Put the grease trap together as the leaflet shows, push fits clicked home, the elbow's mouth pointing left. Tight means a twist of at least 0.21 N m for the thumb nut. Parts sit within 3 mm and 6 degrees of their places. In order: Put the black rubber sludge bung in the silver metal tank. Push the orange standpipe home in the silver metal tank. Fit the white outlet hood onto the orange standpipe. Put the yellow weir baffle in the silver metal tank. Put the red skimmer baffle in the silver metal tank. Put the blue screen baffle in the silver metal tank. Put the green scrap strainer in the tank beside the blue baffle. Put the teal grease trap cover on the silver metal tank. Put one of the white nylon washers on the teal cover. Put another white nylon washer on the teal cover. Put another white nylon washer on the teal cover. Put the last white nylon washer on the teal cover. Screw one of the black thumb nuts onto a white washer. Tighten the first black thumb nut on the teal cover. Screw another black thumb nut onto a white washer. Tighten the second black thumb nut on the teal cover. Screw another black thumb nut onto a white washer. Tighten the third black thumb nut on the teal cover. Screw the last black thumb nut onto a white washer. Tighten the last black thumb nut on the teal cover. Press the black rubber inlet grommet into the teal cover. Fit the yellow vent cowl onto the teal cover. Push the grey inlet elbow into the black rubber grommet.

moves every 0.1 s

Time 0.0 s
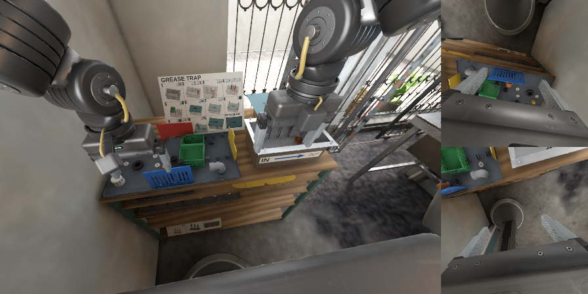C548 R535566309499600500599501516110e598493310 L452581301500600500401500484110e402479275

hold
R500498500 L500498500
R500495500e500495500 L500495500e500495500
R500489500e500489500 L500489500e500489500
R500483500e500482501 L500483500e500482501
R500478500e500478500 L500478500e500478500
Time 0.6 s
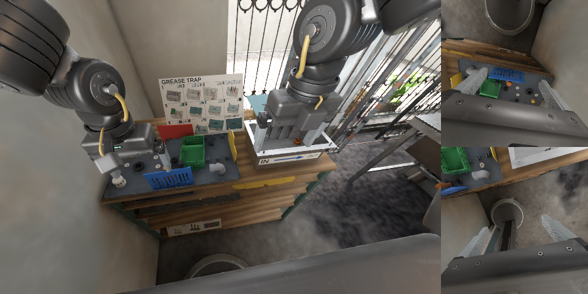C548 R535566309499600500599501516110e598492310 L452581301500600500401500484110e402479275

R500473500e500475499 L500473500e499475498
R500470499e500474497 L500470500e499474496
R500472499e500475498 L500472499e499475497
R500475499e500476499 L500476499e500476499
R500477500e500477500 L500478499e500477501
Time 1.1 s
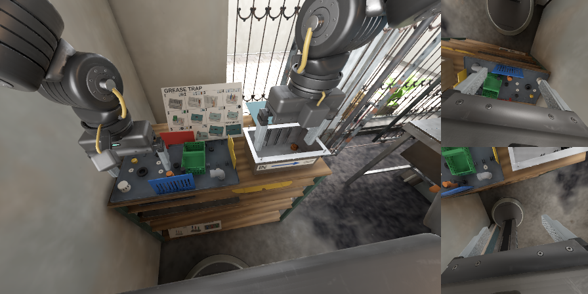C548 R535564309499600500599501516110e598492309 L452579301500600500401500484110e402478274

R500479501e500477501 L500478501e500477501
R500478500e500477501 L500477500e500477501
R500477500e500477500 L500477500e500477500
R500476499e500477500 L500477499e500477500
R500476499e500477500 L500476500e500477500
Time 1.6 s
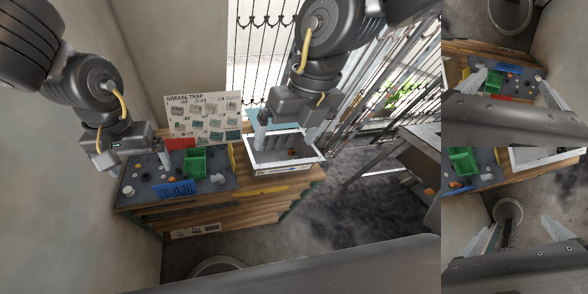C548 R535564309499600500599501516110e598492309 L452579301500600500401500484110e402478274

R500476499e500476500 L500476500e500476500
R500476501e500476500 L500475500e500476500
R500477501e500476500 L500477500e500476500
R500477500e500477500 L500477500e500477501
R500477499e500477500 L500477500e500477500
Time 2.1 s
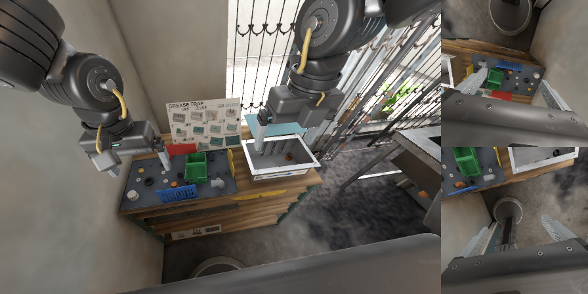C548 R535564309499600500599501516110e598492309 L452579301500600500401500484110e402478274

R500478499e500478501 L500478499e500477501
R500477500e500477500 L500477500e500476500
R500477500e500477500 L500477500e500477500
R500477500e500477500 L500477500e500478500
R500482500e500479502 L500482499e501479503
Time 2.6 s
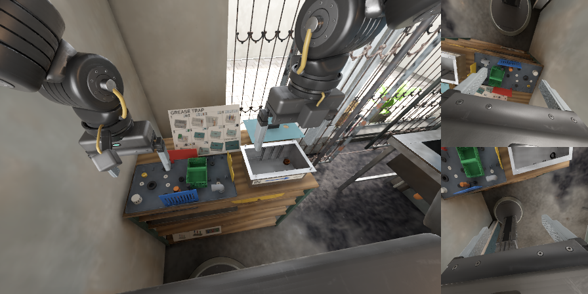C548 R535564309499600500599501516110e598492309 L452579301500600500401500484110e402478274

R500487500e499483503 L500487500e501483505
R500493500 Le501490504
L500498501
hold
hold
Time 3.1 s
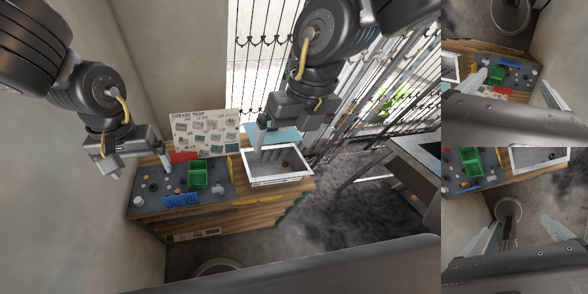C548 R535566309499600500599500516110e598493310 L452582301500600500401500484110e402479275

hold
hold
B500500499
B500500495
B500500487
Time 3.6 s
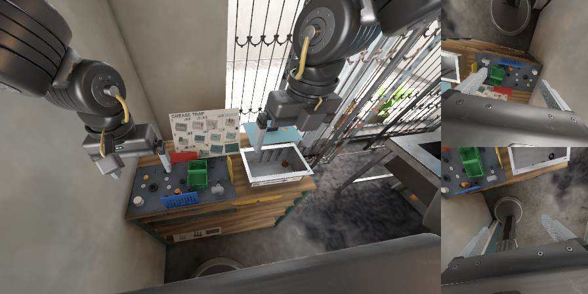C548 R535566309499600500599501516110e598493310 L452581301500600500401500484110e402479275

B500500477
B500500467
R502500499 B500500459
L502499500 B500500451
R502500500 B500500445
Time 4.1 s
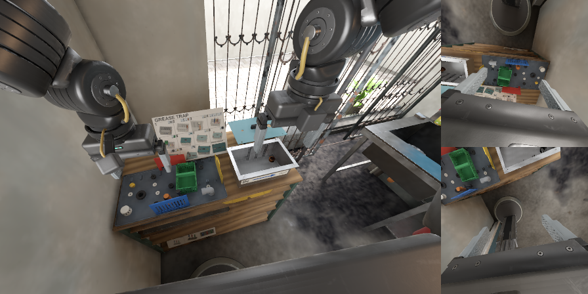C548 R535566309499600500599500516110e598493310 L452581301500600500401500484110e402479275

B500500438
B500500432
L501500500 B500500427
R501500499 B500500422
B500500418
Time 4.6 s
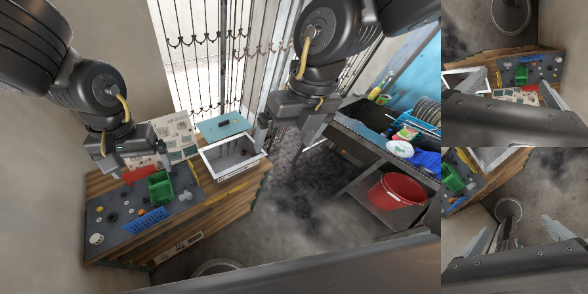C548 R535566309499600500599500516110e599493310 L452581301500600500401500484110e403479275

B500500414
B500500412
B500500411
B500500412
B500500414
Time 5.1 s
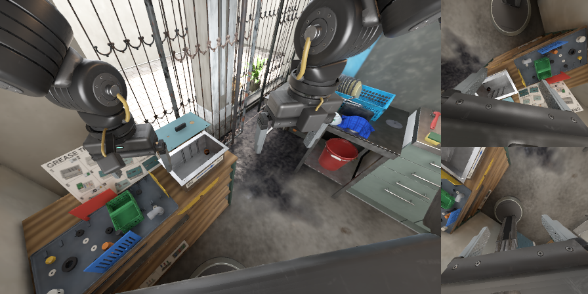C548 R535566309499600500599501516110e598493310 L452581301500600500401500484110e402479275

B500500414
B500500417
B500500423
B500500426
B500500432
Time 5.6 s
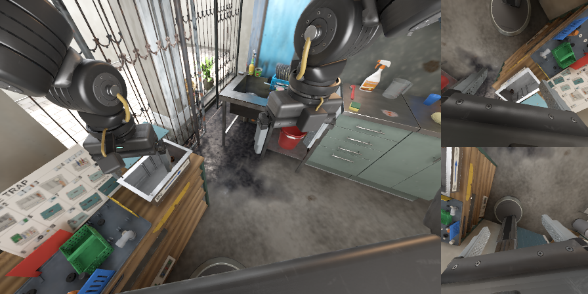C548 R535566309499600500599501516110e598493310 L452581301500600500401500484110e402479275

B500500439
B500500446
B500500452
L499500499 B500500460
R499499500 B500500469
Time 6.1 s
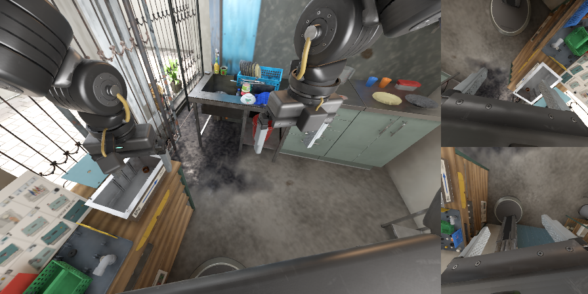C548 R535566309499600500599501516110e598493310 L452581301500600500401500484110e402479275

B500500478
R498500500 B500500486
R498500500 L498500499 B501500494
B508500499
B520500501
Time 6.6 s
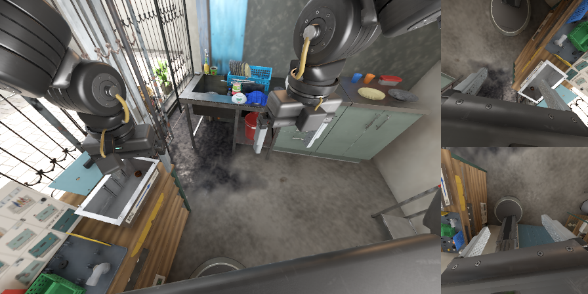C548 R535566309499600501599501516110e598493311 L452581301500600500401500484110e402479276

B534500501
R499502507 B545500501
L499502509 B554500501
B562500501
B567500501
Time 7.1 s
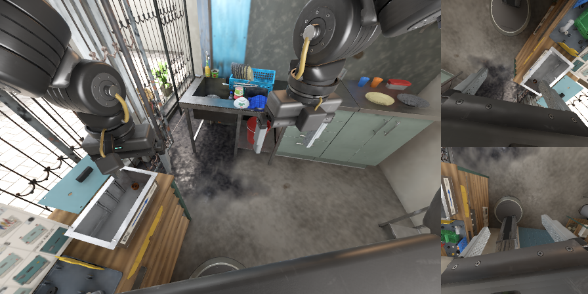C548 R535566309499600500599501516110e598493310 L452581301500600500401500484110e402479275

B568500501
B567500501
B564500500
B558500500
B548500500
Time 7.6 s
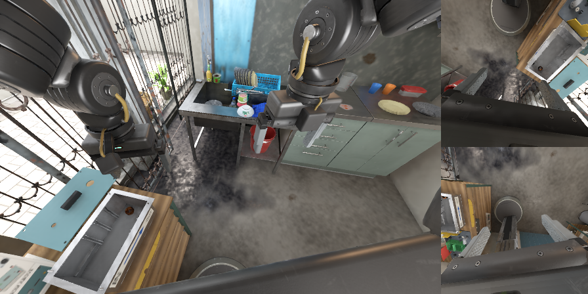C548 R535566309499600500599501516110e598493309 L452581301500600500401500484110e402479274

B538500501
B525500500
B511500500
B502500505
B499500515
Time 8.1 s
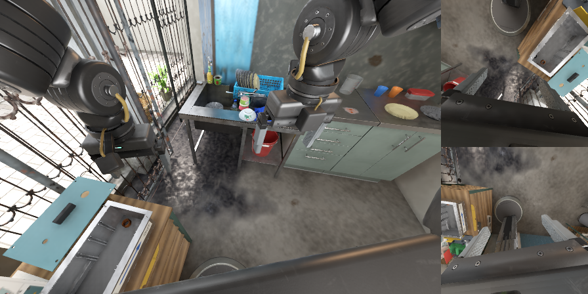C548 R535566309499600500599501516110e598493309 L452581301500600499401500484110e402479274

B500500527
R498500501 B500500538
L497502503 B500500550
B500500559
B500500567
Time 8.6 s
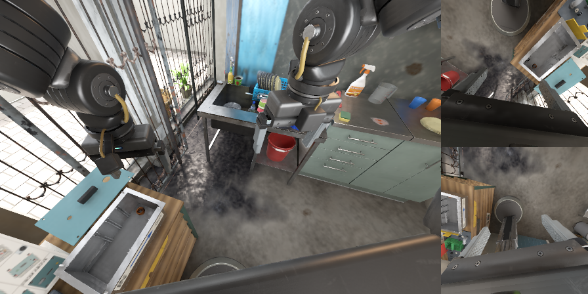C548 R534566309499600500599501516110e598493309 L452581300500600500401500484110e402479274

R499499497 L499499497 B500500573
R499499497 B500500578
B500500581
B500500583
L499500501 B500500582
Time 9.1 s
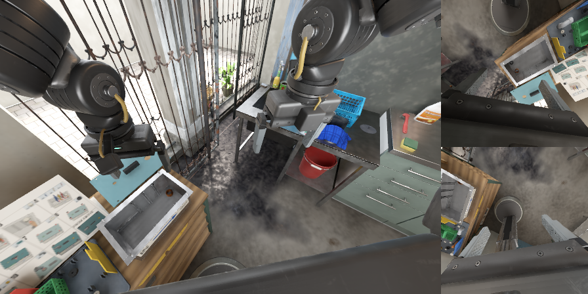C548 R534566309499600500599501516110e598493310 L452581301500600500401500484110e402479275

B500500582
B500500577
B500500570
B500500564
B500500556
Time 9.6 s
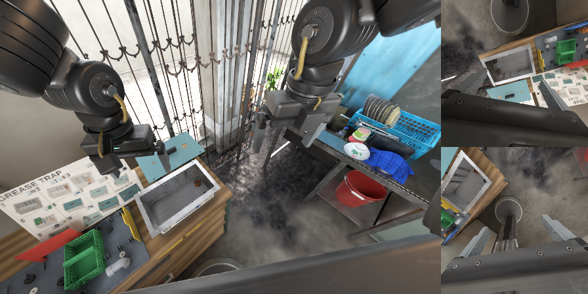C548 R534566309500600500599500516110e598493310 L452581301500600500401500484110e402479275

B500500546
L502500500 B500500535
R502500500 L502500500 B500500523
B500500511
hold
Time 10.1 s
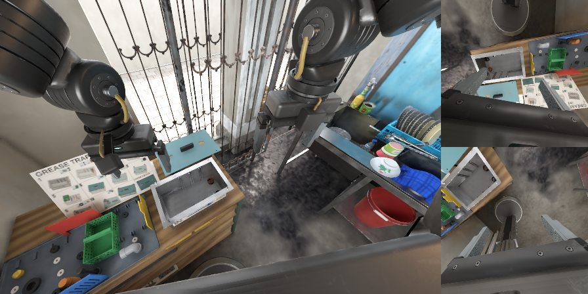C548 R535566309500600500599500516110e598493310 L452581301500600500401500484110e403479275

hold
hold
hold
hold
R507504502500504499500e507499495 L494503500500495500460
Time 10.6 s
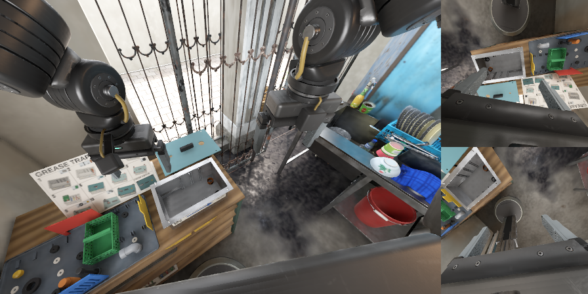C548 R534566309499600500599501516110e598493310 L452581301500600500401500484110e402479275

R518509504500508499500e516499490 L489507501500489500460
R531516508500514500500e527499482 L482513502500481500460
R541521511500517500500e535502479 L477517503500475500460
R546525513500520500500e538510481 L472521504500471500460
R548526513500521500500e538514482 L470522505500469500461e470525508
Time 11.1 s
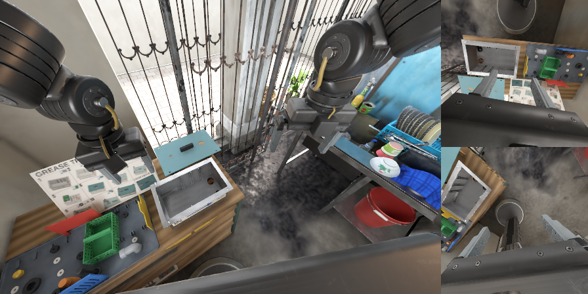C548 R549574313500600500600500494110e610494303 L443588302500600500411500454066e395484277

R547525513500522500500e537519484 L468523505500468500500e468527508
R546524513500521500500e536524487 L468523504500468500500e466531507
R540521511500518499500e531525491 L468522504500468500500e468530504
R535519509500516499500e524519491 L469522503500468500500e467534503
R526513507501512499500e515510491 L469522504501468501500e469533500
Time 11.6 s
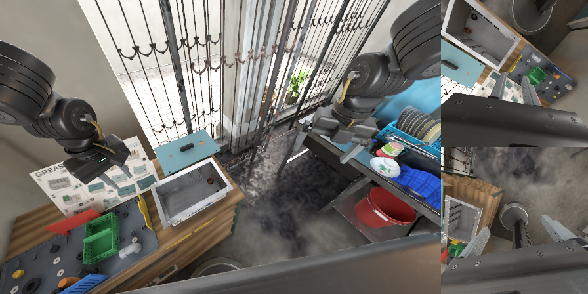C548 R570585319500600499592500462110e626504297 L428598304501600499447500415031e379498279

R518509505501508499500e510505492 L468522504501468501500e471531498
R508504502e504501495 L469522503500468500500e471533496
R502501500500501500500 L469522502500468500500e473531493
L470523499500468500500
L472522497500468501500
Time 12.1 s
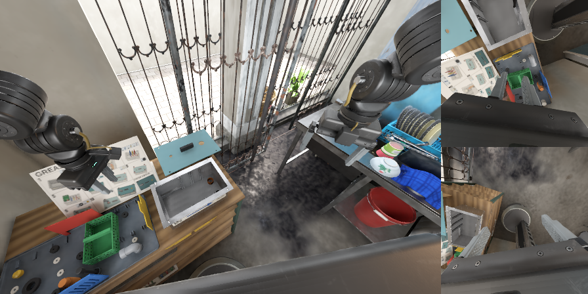C548 R574587320500600500589500455110e630506295 L414609305501600500499500400031e366513276

L474522493500468500500e478525487
L475522489500468500500e477530485
L476522486501468500500
L476522482500468501500
L477522479500468500500
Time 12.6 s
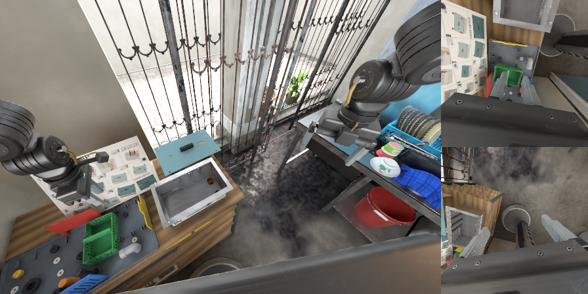C548 R574588320500600500589500455110e629506295 L401620299500600500550500414031e355526268

R500500500 L480522476500469500500
L481522472500468500500
L483522470500468501500e484518474
L483522469500468500500
L483522468500469500500e484527466
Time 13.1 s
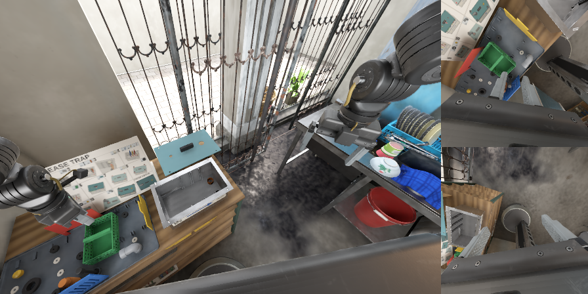C548 R574588320500600500589500455110e629506295 L392631286500600500587500451031e347536256

L482522468500469500500
L482522468500468500500
L483522469500468500500
L483522469500468500500
Re499500500 L483523469500468500500e494526455
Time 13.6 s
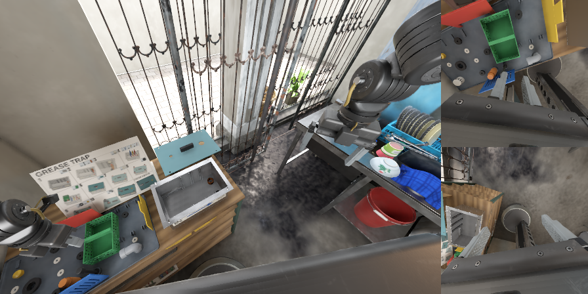C548 R574588320500600500589500455110e630506295 L384642271501600500600499502031e341549236

L483524469500469500500e498523454
L484531471500471500500e500519462
L486539475500475500500e502514473
L490542482500482501500e502511488
L494537490500490501500e501508500
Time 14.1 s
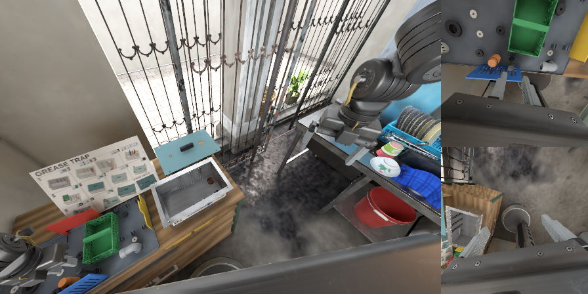C548 R574587320500600500589500455110e629506295 L377657258500600500589500546031e340557221

L498528496500496500500e501507506
L499519499
L500510500
hold
hold
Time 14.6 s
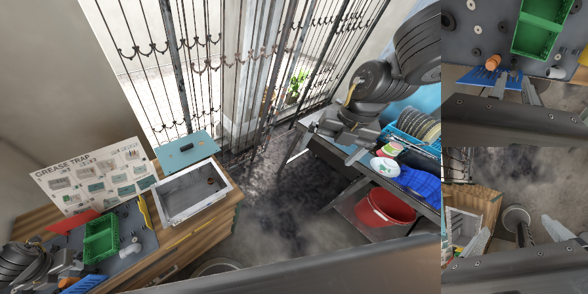C548 R574588320500600500589500455110e629506295 L376667257500600500587500549031e340560223

hold
hold
L500506501
L499513500
L499519500
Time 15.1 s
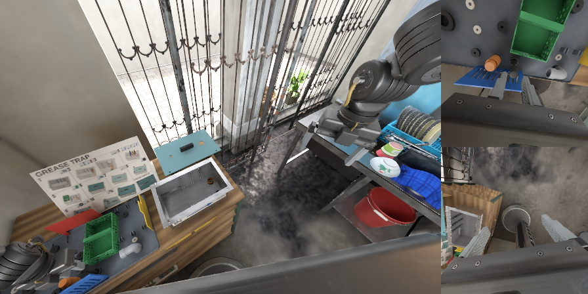C548 R574588320500600500589500455110e629506295 L376669257500600500587500549031e340560224

L499520500
L499517501
L499513500
L499507500
hold
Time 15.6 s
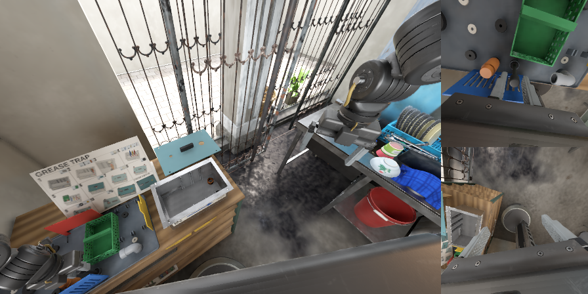C548 R574588320500600500589500455110e629506295 L376676257500600500587500549031e341563228

hold
L501500500500500500480
hold
hold
hold
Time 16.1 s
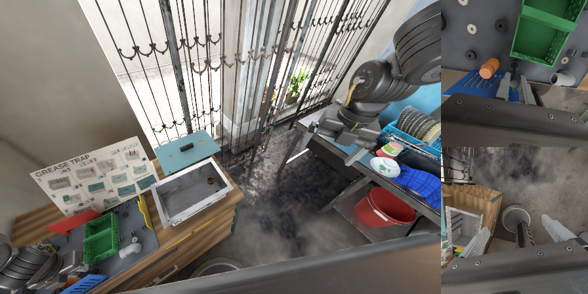C548 R574588320500600500589500455110e629506295 L376676257500600500587500549017e341563228

hold
hold
hold
hold
L500490500500500500496
L500479500
